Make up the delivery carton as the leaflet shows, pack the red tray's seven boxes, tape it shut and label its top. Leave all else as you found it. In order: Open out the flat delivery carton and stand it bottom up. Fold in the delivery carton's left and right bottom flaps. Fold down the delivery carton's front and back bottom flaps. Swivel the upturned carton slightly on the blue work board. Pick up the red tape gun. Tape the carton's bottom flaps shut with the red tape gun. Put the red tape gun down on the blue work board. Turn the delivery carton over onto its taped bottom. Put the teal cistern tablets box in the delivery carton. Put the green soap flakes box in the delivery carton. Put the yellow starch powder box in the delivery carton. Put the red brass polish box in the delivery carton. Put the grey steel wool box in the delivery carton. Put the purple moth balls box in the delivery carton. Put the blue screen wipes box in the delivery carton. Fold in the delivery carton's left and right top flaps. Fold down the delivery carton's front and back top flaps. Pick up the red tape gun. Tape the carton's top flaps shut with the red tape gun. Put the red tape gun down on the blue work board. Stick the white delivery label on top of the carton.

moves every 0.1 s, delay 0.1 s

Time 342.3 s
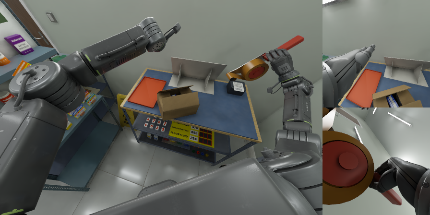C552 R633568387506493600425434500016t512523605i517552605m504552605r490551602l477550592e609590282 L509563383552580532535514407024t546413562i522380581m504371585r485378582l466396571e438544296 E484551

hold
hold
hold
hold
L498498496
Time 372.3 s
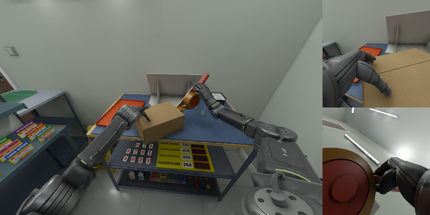C533 R556574419467495594450416478017t507521604i517548604m504552605r490556601l478558591e594575313 L476596375543580543556514418080t516511602i518410604m504411605r489409602l476412586e432589275 E472533

R497492499510499479500t519541478i500495499m500495499l495492499 Lr498509502
R493483496511499477500i500493498l495493499
R487474493512500476500t515540479i499490497r500496499l496493499
R480465488512500476500i499488496m500493498l496494499
R474461485512500477500r500496499l496494499
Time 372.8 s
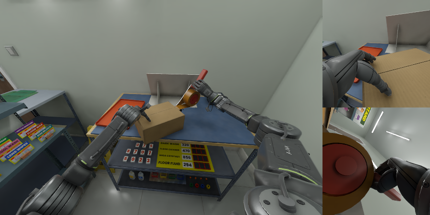C533 R552566418464491593424445465017t514523604i517552605m504553605r490554601l476552591e596569313 L476596375543580543556514418080t516511602i518410604m504411605r490410602l476412586e432589275 E472533

R470464482512499477500t511538479i500487495
R467470481512499477500
R465477480512499477500
R464480479512500477500t508538479i499486495r500498500l498497500
R462484479512500477500 Lr497509503
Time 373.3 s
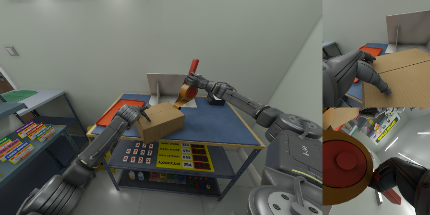C533 R538553410459487590411485457016t516523604i518552605m504552605r490552601l476550591e600562310 L476596375543580543556514418080t516511602i518410604m504411605r490410602l476412586e432589275 E472533

R461487478512499477500
R460491478512499477500
R460495478512499477500t507538480r500497499l498497499
R460499478512500477500
R460502478512500477500
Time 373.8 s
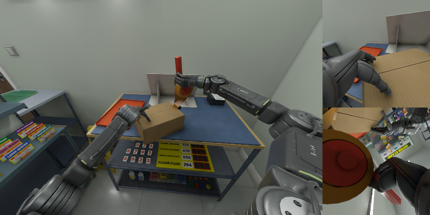C533 R521550401453486587413528458016t516523604i517552605m504552605r490552601l476550591e600558310 L476596375543580543556514418080t516511602i518410604m504411605r490410603l476412586e432589275 E472533

R460506478512500477500t506538480l499496499 Lr497509502
R462508480511499480500e493488507 Le502501501
R471508484506499490500
R481506489500500501500l500496499
R486506492495500509500
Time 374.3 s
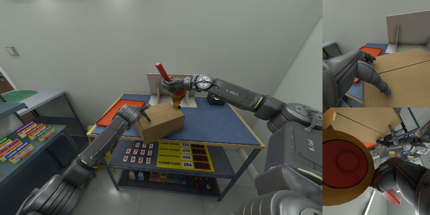C533 R507553393450485585423553464017t514523604i517552605m504552605r490552601l476551592e598554312 L476595375543580543556514418080t516511602i518410604m504411605r490410602l476412586e433589275 E472533

R488506493494500512500 Lr497508501
R491504495495499509500t508538480i500488495l501493498
hold
Ri499490496m500494498r500496499
hold
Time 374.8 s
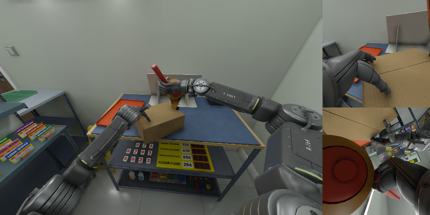C533 R504554392451484585419544461017t511522605i518550605m504552605r490553602l477553592e598556313 L476596375543580543556514418080t516510602i518410604m504411605r489411602l476412586e433589275 E472533

hold
R491502494501500503500
R483502490503500504500 Lr498506502
R477502486
R474501485
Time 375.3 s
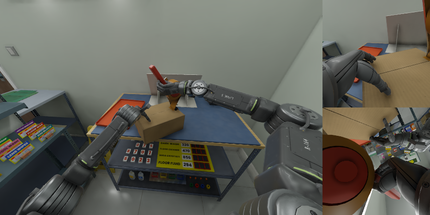C533 R499555389451481585418543462017t511522605i517550604m504552605r489554602l476553592e597555314 L476596375543580543556514418080t516510602i518410604m504411605r489411602l476412586e433589276 E472533

R474501485t511539479i500491497m500495498
R473501485e487467506 Lr498505502
R480501488e488463503
R490500493
hold
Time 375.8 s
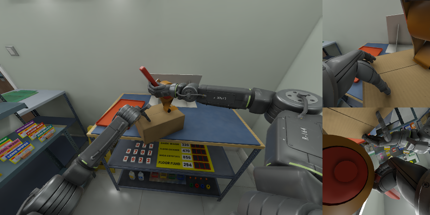C533 R490555384450480584418543462017t511522604i517550605m504552605r489554602l476553592e592543316 L476596375543580543556514418080t515509603i518410604m504411605r490411603l476412586e433589276 E472533

hold
Lr497504501
R499502499499500501500
Rt512539480m500495499
hold
hold
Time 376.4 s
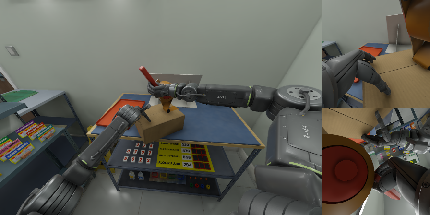C533 R490554384450480584418543462017t512522604i517550605m504552605r489554602l476553592e592542316 L476596375543580543556514418080t515509603i518410604m504411605r489411603l476412586e433589276 E472533

L495484490509507500500r498503500e477500493
L494468478519515501500e459504484
L501469467529522506500t499500501r500499500e453515473
L514485460534524512500t501503501r502497499
L533507458533520520500r502497499
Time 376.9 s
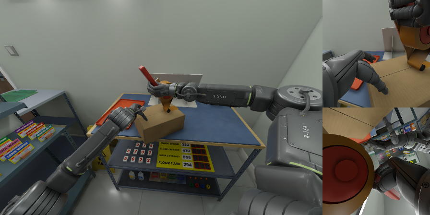C533 R490554384450480584418544462017t512522605i517550605m504552605r489554602l476553592e593542315 L476587368547570553539537416080t511507603i518410604m504411605r488413603l476412586e420593267 E472533

L546521460528511527500t499502499
L548526472520496532500t501502500
R498502498 L542526487513482534500r500499500e546516509
R489502492500500503500 L531530506507474531500e551494524
R481502487501501503500 L521533517504472526500e550479530
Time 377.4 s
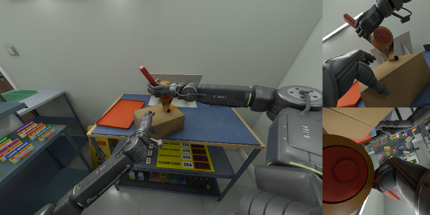C533 R490554384450480584418543462017t512522605i517550605m504552605r489554602l476553592e591540316 L493597357515566574511573432080t513511603i518410604m504411605r489410602l476412586e432604266 E472533

R476501485e477466504 L510524515502480516500e536480522
R475501485e478475505 L502510507
R474501485500501502500e479485507 L499501501500497502500
R474501484e479490508
R474502485e480492508
